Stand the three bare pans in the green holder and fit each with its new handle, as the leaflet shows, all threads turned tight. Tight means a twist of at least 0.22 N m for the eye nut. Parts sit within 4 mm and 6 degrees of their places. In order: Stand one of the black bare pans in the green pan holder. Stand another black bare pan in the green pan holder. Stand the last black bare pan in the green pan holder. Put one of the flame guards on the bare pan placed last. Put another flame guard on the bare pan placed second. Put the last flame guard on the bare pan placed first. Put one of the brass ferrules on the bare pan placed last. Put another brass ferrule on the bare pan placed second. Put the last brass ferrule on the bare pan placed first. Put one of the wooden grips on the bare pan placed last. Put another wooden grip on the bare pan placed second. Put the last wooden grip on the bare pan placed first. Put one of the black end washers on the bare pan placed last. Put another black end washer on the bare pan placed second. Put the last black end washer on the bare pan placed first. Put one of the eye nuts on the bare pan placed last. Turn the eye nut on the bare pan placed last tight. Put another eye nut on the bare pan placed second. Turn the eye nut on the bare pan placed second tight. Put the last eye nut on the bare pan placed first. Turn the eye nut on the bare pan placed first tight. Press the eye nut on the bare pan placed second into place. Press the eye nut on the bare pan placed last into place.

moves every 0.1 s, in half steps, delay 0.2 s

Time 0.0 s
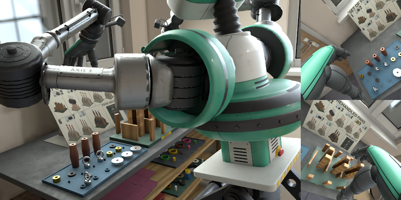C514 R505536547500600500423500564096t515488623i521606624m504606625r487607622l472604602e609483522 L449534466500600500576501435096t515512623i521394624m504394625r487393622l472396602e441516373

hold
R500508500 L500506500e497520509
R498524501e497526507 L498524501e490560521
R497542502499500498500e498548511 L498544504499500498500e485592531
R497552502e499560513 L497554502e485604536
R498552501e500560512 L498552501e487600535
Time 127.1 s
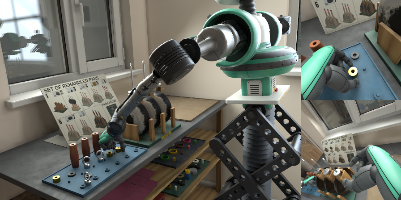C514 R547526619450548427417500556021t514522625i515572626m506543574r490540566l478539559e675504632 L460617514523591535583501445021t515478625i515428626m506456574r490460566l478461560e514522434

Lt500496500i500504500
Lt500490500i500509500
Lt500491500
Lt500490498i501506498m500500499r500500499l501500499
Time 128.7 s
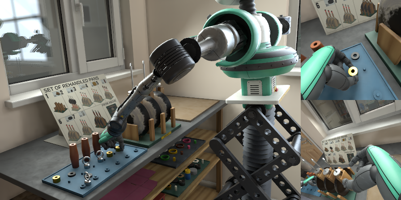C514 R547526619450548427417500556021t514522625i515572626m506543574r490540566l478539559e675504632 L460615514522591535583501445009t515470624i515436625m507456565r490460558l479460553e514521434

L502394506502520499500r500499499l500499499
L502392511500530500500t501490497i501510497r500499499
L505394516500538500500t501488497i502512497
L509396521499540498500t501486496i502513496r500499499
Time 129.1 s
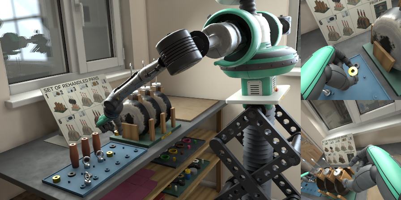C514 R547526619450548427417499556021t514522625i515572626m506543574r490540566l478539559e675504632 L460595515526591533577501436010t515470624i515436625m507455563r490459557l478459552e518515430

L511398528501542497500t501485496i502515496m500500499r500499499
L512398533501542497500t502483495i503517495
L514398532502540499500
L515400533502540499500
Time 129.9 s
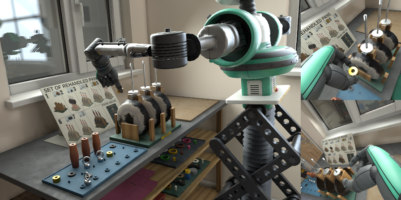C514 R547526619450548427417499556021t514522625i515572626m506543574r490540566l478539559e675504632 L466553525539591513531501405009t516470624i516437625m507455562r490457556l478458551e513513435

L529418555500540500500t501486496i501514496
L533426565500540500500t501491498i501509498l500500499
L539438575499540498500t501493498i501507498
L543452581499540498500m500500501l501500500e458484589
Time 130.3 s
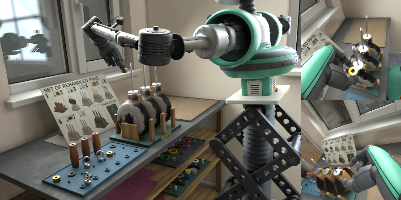C514 R547526619450548427417499556021t514522625i515572626m506543574r490540566l478539559e675504632 L472535535541591501502500400009t516470624i515437625m507455562r490457556l478458551e503511446

L547466587500540500500l500500501e467486588
L549478590500540500500r499500501e471486598
L551490593500538500500e477490601
L551496593502538499500e483490606
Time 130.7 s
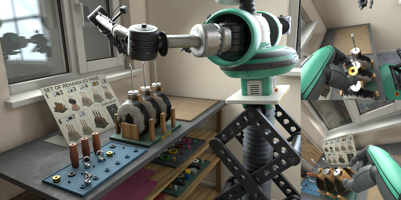C514 R547526619450548427417499556021t514522625i515572626m506543574r490540566l478539559e675504632 L481526551539591489473500404009t516470624i515436625m507455563r490457556l478458551e495509464

L551498593502538499500t500491498i501509497
L553498592500538500500t501489497i502511496r500499499
L553498592501538502500t501487496i502513496
L549500587501536502500t501485496i502514496l501500499
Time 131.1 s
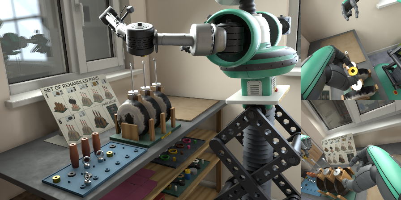C514 R547526619450548427417500556021t514522625i515572626m506543574r490540566l478539559e675505632 L492525571535591478447500415009t516470624i515437625m507455563r489457557l478458552e492507487

L541506574500526500500t501484495i502515495
L532512556500516500500t501483495i502516495m500500499e524492566
L518514531
L507512510503502501500t501485496i502515496
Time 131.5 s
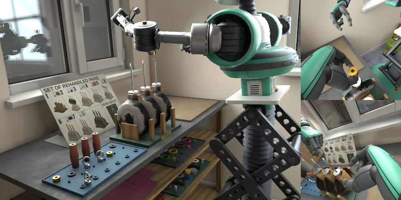C514 R547526619450548427417500556021t514522625i515572626m506543574r490540566l478539559e675504632 L501526587529591470429500430009t516469624i515437625m507455563r490457556l478458551e496505510

Lt501487496i502513496
Lt500493498i501508498
hold
Lm500500501
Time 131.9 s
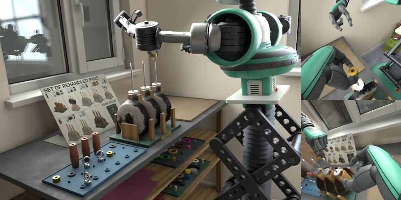C514 R547526619450548427417500556021t514522625i515572626m506543574r490540566l478539559e675504632 L503528590529591470428500431009t516469624i515436625m507455562r490457556l478458551e498505515

Ll500500501
L500502500502500499500
L500504500506500498500
L499506498509500496500
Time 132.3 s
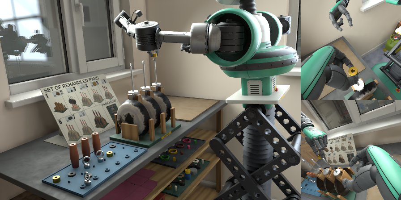C514 R547526619450548427417500556021t514522625i515572626m506543574r490540566l478539559e675504632 L503528590529591471428500431009t516470624i515437625m507455563r490457556l478458551e498505514

L499508498509500496500
L499510498
L502508499
L501506502
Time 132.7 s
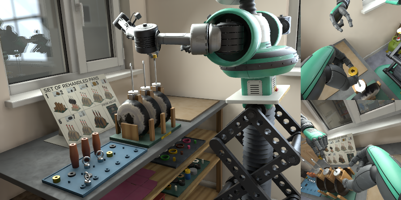C514 R547526619450548427417500556021t514522625i515572626m506543574r490540566l478539559e675504632 L503529590531592476428506431009t516470624i515437625m507455563r490457556l478458551e497507512

L501506502
hold
hold
hold
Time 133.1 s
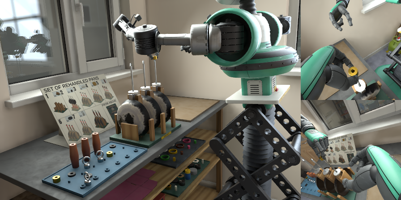C514 R547526619450548427417499556021t514522625i515572626m506543574r490540566l478539559e675504632 L503531590531592476428506431009t516470624i515437625m507455563r490457556l478458551e497508512

L500512500
L500528500
L500550500
L500566500
L501572502e497528492
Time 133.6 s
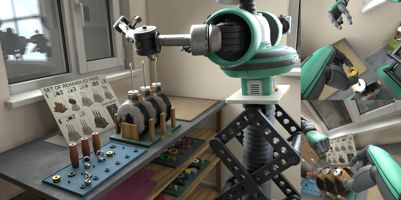C514 R547526619450548427417499556021t514522625i515572626m506543574r490540566l478539559e675504632 L503534590531592476428506431009t516470624i515436625m507455563r490457556l478458551e496510511

L503572501e498526494
L503568501e499528496
L503564501
L500554500
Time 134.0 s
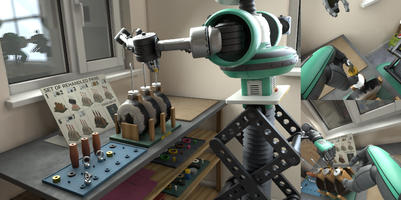C514 R547527619450548427417500556021t514522625i515572626m506543574r490540566l478539559e675504632 L503548590531592476428506431009t516470624i515437625m507455563r490457556l478458551e496516510

L500538500
L501522502
L502512499t501495499i501506498
L500504500t500498500i500502500
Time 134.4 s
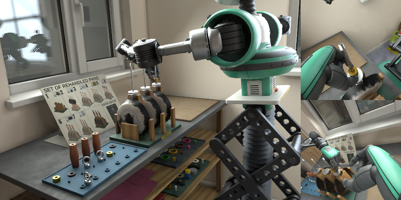C514 R547526619450548427417500556021t514522625i515572626m506543574r490540566l478539559e675504632 L503560591531592476428506431009t516470624i515437625m507455563r490457556l478458551e496521510

Lt500501500i500499500
Li500499500
Lt500502500i500498500
Lt500503500i500498500
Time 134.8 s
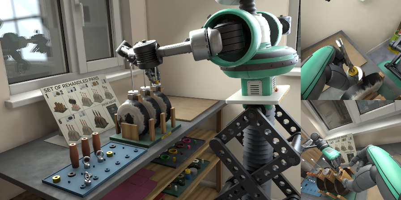C514 R547526619450548427417499556021t514522625i515572626m506543574r490540566l478539559e675504632 L503561591531592476428506431011t516471625i515435626m507455563r490457556l478458551e497522510

Lt499506500i500494500m500501502r500501501l500501501
Lt499508500i500494500m500499504r500500503
Lt499508500m500502507r500501504l501503503
Lt499504500m499501507r501503505l501501505
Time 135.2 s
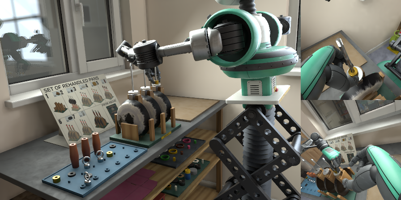C514 R547526619450548427417500556021t514522625i515572626m506543574r490540566l478539559e675504632 L503561591531592476428506431015t516473624i515432626m507455564r490457556l478459552e497522510

Lt499500500r500502506
Lt500498500m500500502l501500503
Lm500500502r500500502l501501502
Lm500500502r500500502l500500502
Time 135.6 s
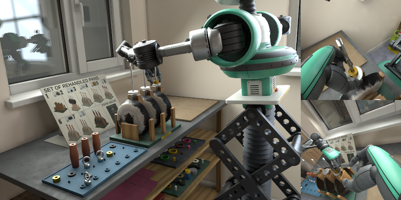C514 R547526619450548427417500556021t514522625i515572626m506543574r490540566l478539559e675504632 L503561591531592476428506431023t515480624i515428626m506457572r490460562l478460556e497522510

Ll500500502
L502496499
L502482499
L499462498
L499432498
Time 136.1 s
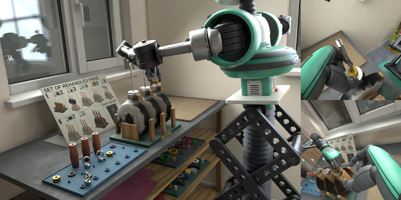C514 R547526619450548427417500556021t514522625i515572626m506543574r490540566l478539559e675504632 L504561591531592476428506431021t515478624i515427626m506457574r490460566l479461560e497522510

L499408498e497454502
L496394493
L490394485
L481406467500492500500
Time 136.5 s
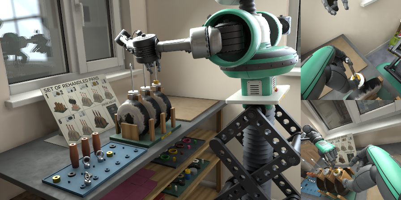C514 R547526619450548427417499556021t514522625i515572626m506543574r490540566l478539559e675504632 L503545590530592476428506431021t515478624i515427626m506457574r490460566l479461560e496516510

L467422450500484500500
L456442428500474500500e482480421
L448460417498468501500e486488402
L446472409498464501500e491492394
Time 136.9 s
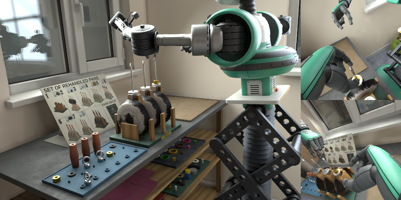C514 R547526619450547427417500556021t514522625i515572626m506543574r490540566l478539559e675504632 L498527583532592479433506426021t515478624i515427626m506457574r490460566l479461560e494508505

L446480409498462501500e500500393
L444490410499462503500e506502399
L444500410499462503500e514506400
L444512410498462501500e521506403
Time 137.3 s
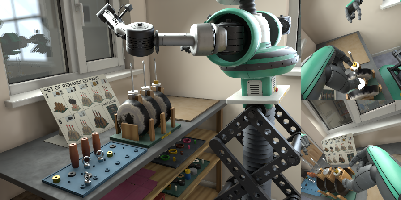C514 R547526619450548427417500556021t514522625i515572626m506543574r490540566l478539559e675504632 L486522564535593488456505410021t515478624i515427626m506457574r490460566l479461560e492507483

L446522409498462501500
L448534412498462501500
L450542416499462503500
L453552421498462501500
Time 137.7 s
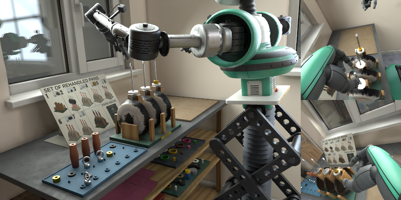C514 R547526619450548427417500556021t514522625i515572626m506543574r490540566l478539559e675505632 L474525546536593497482504402021t515478624i515427626m506457574r490460566l479461560e496508463

L454556422498462501500
L454560425497462502500
L455564427497462502500
L458566427497462502500
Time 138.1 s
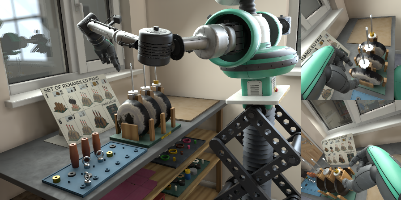C514 R547526619450548427417499556021t514522625i515572626m506543574r490540566l478539559e675505632 L464536530535594507510503401021t515478624i515427626m506457574r490460566l479461560e503511446

L456564426498462504500
L458564427499462503500
L458564427498462501500
L458566427497462502500
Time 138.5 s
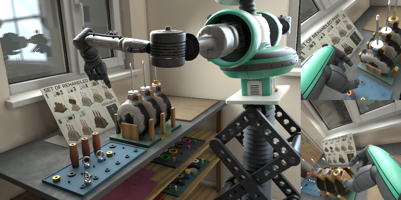C514 R547526619450548427417499556021t514522625i515572626m506543574r490540566l478539559e675505632 L454550515530594514537502407021t515478624i515427626m506457574r490460566l479461560e512512435

L456564426497462502500
L456564426498462501500
L458564427498462501500
L458566427498462501500
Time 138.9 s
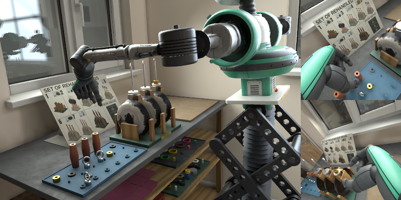C514 R547526619450548427417499556021t514522625i515572626m506543574r490540566l478539559e675505632 L445564500525595521561501421021t515478624i515427626m506457574r490460566l479461560e518512430

L458566427498460501500
L458566427498460501500
L458564427498462501500
L458564427498462501500
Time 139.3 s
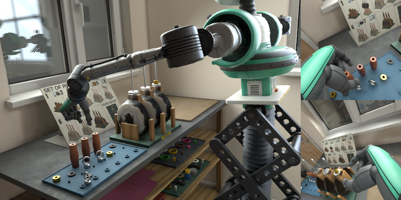C514 R547526619450548427417499556021t514522625i515572626m506543574r490540566l478539559e675505632 L435578485519595526581500441021t515478624i515427626m506457574r490460566l479461560e520512428

L458564427500462500500
L459566429501462502500
L460564435499466503500
L469558449498476501500
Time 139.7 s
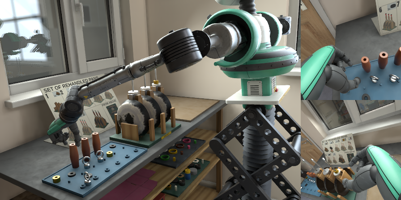C514 R547526619450548427417499556021t514522625i515572626m506543574r490540566l478539559e675505632 L425591469511595531594500466021t515478624i515427626m506457574r490460566l479461560e519514429

L477550465498486501500
L489534483e485512517
L495520496
hold
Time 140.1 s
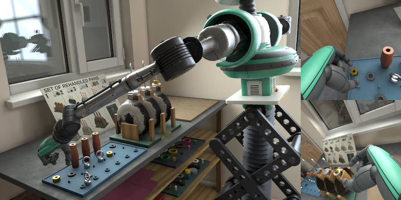C514 R547526619450548427417499556021t514522625i515572626m506543574r490540566l478539559e675505632 L419603460506595532598500481021t515478624i515427626m506457574r490460566l479461560e515520433

L502504499500498500500
hold
L500498500500500500500
hold
